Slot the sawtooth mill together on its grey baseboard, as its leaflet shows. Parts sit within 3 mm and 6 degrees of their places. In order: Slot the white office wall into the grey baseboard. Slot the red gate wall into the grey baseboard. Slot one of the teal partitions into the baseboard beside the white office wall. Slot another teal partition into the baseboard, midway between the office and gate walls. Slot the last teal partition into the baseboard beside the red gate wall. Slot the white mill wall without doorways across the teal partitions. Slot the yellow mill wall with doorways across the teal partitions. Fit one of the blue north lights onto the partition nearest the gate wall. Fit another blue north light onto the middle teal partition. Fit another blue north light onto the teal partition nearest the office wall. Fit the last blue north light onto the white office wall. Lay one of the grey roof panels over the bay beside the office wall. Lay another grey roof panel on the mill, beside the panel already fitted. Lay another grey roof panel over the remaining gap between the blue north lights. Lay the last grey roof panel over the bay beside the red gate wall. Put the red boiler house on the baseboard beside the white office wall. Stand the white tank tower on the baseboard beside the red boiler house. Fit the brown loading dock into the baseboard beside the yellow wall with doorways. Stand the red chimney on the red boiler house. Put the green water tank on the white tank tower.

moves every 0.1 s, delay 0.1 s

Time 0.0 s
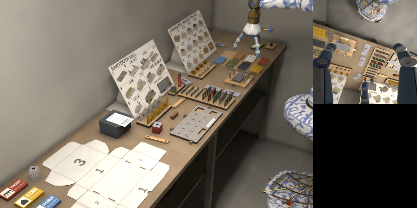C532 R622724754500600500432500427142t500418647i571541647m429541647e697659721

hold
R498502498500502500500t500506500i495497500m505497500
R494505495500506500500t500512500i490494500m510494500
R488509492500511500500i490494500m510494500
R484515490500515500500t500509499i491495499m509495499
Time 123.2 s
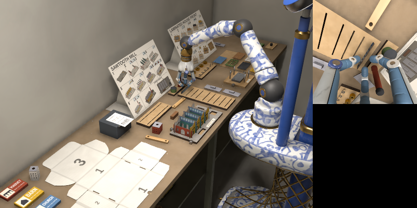C532 R539781761501600499415501552027t500479647i519511646m481511647e604684727

hold
hold
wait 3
R500506500t500505500i496498500m504498500
R500512500
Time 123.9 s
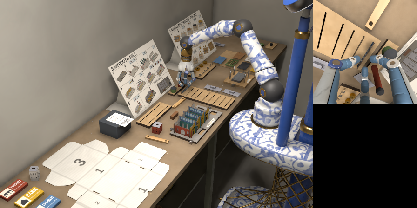C532 R539781762500600500415501552027t500479647i519511646m481511647e604684727

R500515500t500505500m504498500e500507507
R500513500t500505500i496498500m504497500e500507507
R500510500t500505500i496498500m504497500e499505504
R500506500t500505500i496498500m504497500e499502502
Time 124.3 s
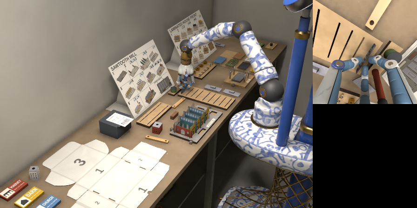C532 R539787762500600499415501552017t500485647i515509646m485508647e604687729

R501503500t500505500i496497500m505498500e500501501
Rt500505500i496497500m505498500
R500501500499500500500t500501500i496497500m501500500
Rt500499500i495497500
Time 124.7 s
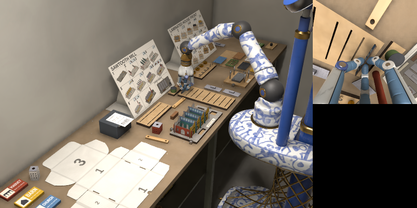C532 R539788762500600500415500552007t500490647i511507647m490506647e603687730

Rt500499499i495497499m499500499
Ri495496499
Rt500505498i496497497m504497498
Rt500510496i491494494m511494495
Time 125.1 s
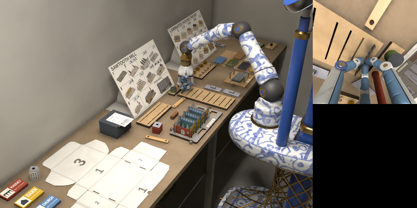C532 R539788762500600499415501552006t500488647i507505647m490506646e603688730

R501500500t500515493i486491490m516491491
R500494500i485490489m515491490
R500488500500499500500m513491491
R501486495500495500500t500513493m513491491
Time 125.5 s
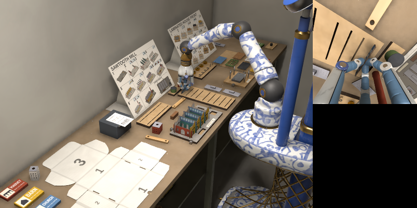C532 R539788762500600499415501552000t500491646i505505646m494505645e604687730

R503486490500491500500
R504487482500487500500
R505488476500483500500
R506489473500481500500
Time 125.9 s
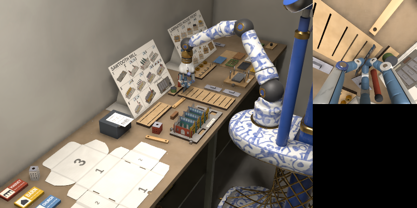C532 R540782758500600499409501541000t500491646i505505646m494505645e606683727

R506490473500482499500
R506490472500481499500
R506491471500481500500
R506492472499482500500
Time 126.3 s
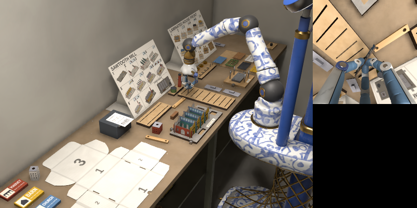C532 R542777746501600500401501514000t500491646i505505646m494505645e610677721

R506492472499482499500
R506492471499481499500
R507492471500481499500
R507493472500481499500
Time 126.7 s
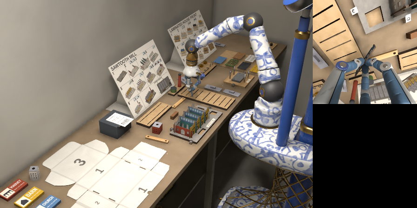C532 R545774733501600500401501487000t500491646i505505646m494505645e614672716

R506493472499482499500e508493491
R506493472499482499500e508493492
R506493471499481499500
R506492471499481500500
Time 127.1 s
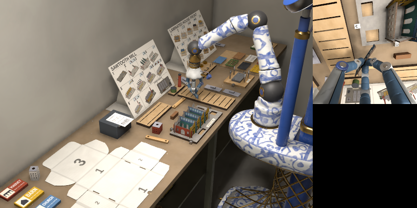C532 R548771721502600500408502460000t500491646i505505646m494505645e617668711

R506493472499482500500
R506493471499482499500
R506493471500481499500
R506494472499481499500
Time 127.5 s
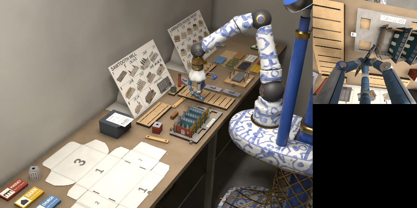C532 R550767707502600501425502434000t500491646i505505646m494505645e620663703

R506494473499483499500
R505496477499485499500
R504498482499488500500e503499498
R502503489499493500500
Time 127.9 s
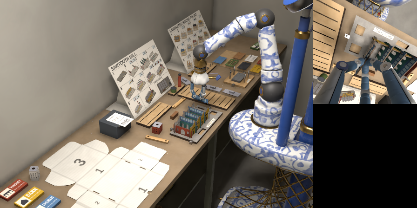C532 R553765697503600501442502419000t500491646i505505646m494505645e622662700

R501507495500497500500
R500506499
hold
R500500500499500500500
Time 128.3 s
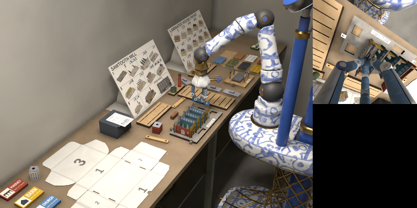C532 R553767694503600501448502415000t500491646i505505646m494505645e621662701

hold
hold
hold
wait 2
R501500500503500499500
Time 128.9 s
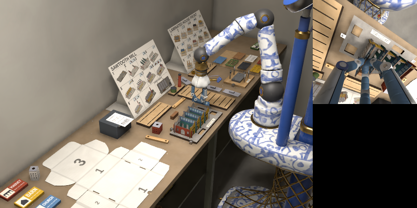C532 R553767694503600500448501415000t500491646i505505646m494505645e621663701

R502500499506500498500
R501501498
R500503500
R500505501
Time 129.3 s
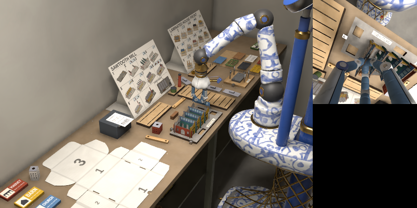C532 R554767694504600505448507415000t500491646i505505646m494505645e620662699

R500505500
R500505499
R500505500
R500504500
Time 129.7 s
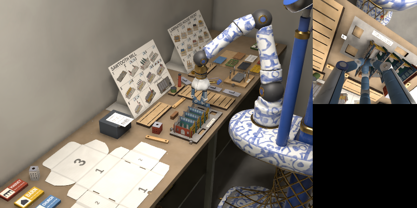C532 R554770694505600505448507415000t500491646i505505646m494505645e619663700

R500503499
R500502499
hold
hold
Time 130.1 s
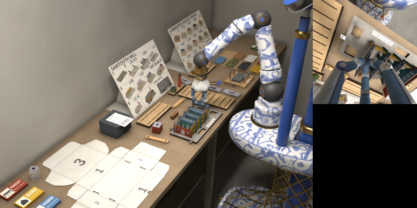C532 R554771694504600505448507415000t500491646i505505646m494505645e618663701

R500502500
R500504500
R500505500
R500505500
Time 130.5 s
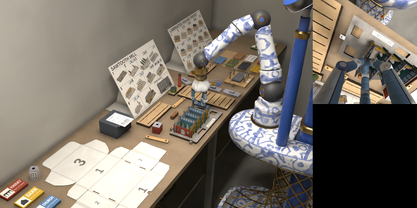C532 R554772694504600505448507415000t500491646i505505646m494505645e617663701

R500505500
R500504500
R500504500
R500505500
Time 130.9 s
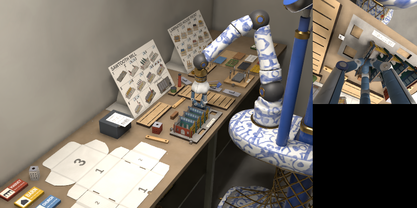C532 R554774694504600505448507415000t500491646i505505646m494505645e616664702

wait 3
R500501500
R500502500
hold
hold
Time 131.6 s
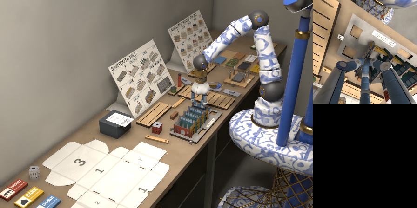C532 R554775694504600505448507415000t500491646i505505646m494505645e616664703

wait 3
R500501500t500511494i488492492m511493493
R499501499t500504497i496496496m503497497
Rt500495500i506502500m495502501
Rt500493500i509504501m492504502
R500500500t500493500m492504502
hold
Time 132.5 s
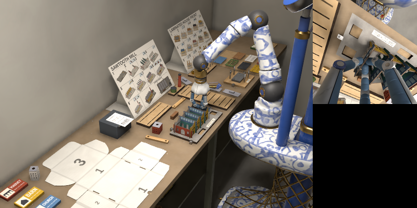C532 R553775693504600505448507415011t500485646i511507646m489507646e615664703

Rt500498500
hold
Rt500501500
hold
R500499500t500497500i503502500m497501500
R500491500t500491500i508505500m492504500
R501484502t500486500i513507500m488507500
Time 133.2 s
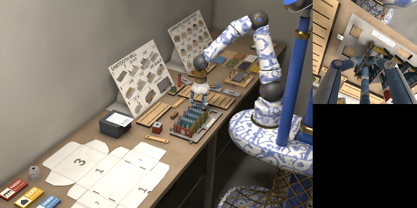C532 R553775693504600505448507415019t500482646i515509647m485509647e615664703

R505484513t500483500i516509500m485509500
R509488526m488507500
R513495539499499500500e518500508
R515502545e517503515
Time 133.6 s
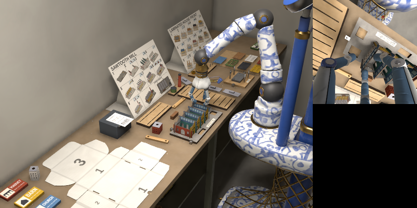C532 R556768701504600505448507415055t500464646i531518647m470518647e623662701

R517506548499499501500e516505517
R517506547
R517506547500500501500
R516506548499500500500
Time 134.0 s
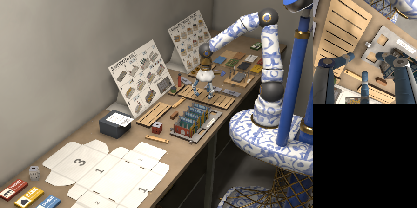C532 R563771721503600503449504414059t500463646i532519647m468519647e630665709

R517506548
R517506547500500501500
R516506547
R516506548500499501500e514516523
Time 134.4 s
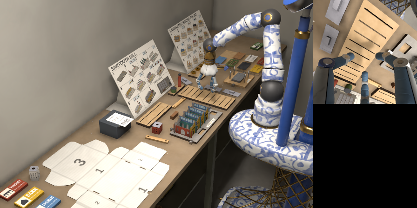C532 R569773740502600502449502414059t500463646i532519647m468519647e634668716

R516508548e514518525
R516508546500500501500e511518522
R515509542500500501500
R512510535
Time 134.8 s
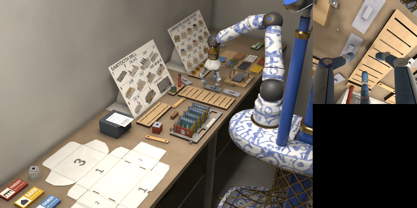C532 R577777762500600500450500414059t500463646i533519647m468519647e641678728

R508510525500500500500
R505510515
R502506507
hold
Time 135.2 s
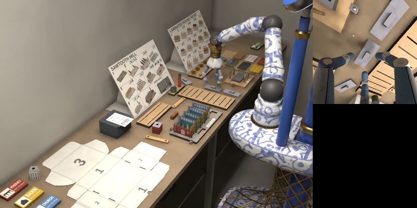C532 R580781771500600499450499413059t500463646i533519647m468519647e641682732

hold
hold
hold
hold
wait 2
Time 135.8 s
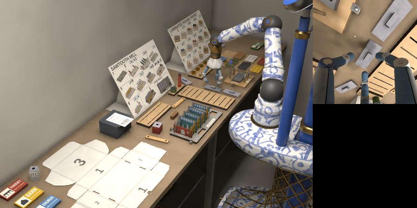C532 R580781772500600500450500413059t500463646i533519647m468519647e641682732

R501504501500501500500t500505500i496497500m504497500
R502508501500502501500
R501512501500502501500i496497500m505497500
R500513500t500504500i496498500m505498500
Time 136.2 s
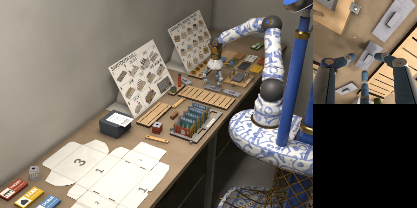C532 R581784772499600500448500414051t500467646i530517647m471517647e641682733

R500513500t500504500i495498500m505498500
R501510500t500504500m505498500
R500507500t500504500i496498500m504497500
R500505500t500504500i496497500m504497500
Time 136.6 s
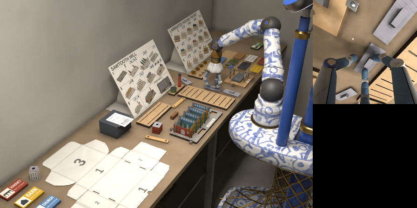C532 R581789772499600500448500415041t500471646i525515647m476514647e641684735

Rt500504500i496497500m504497500
Rt500504500i496498500m505498500
Rt500504500i495498500m505498500
Rt500504500i500501500m500501500
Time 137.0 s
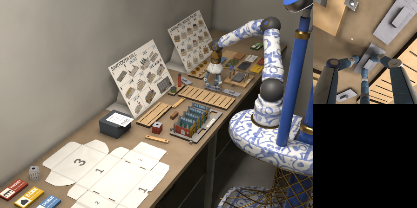C532 R581790772499600500448499415033t500476646i522513647m479512647e641685735

Rt500504501m500501500
Rt500504500i500500499
Rt500505500
Rt500506500
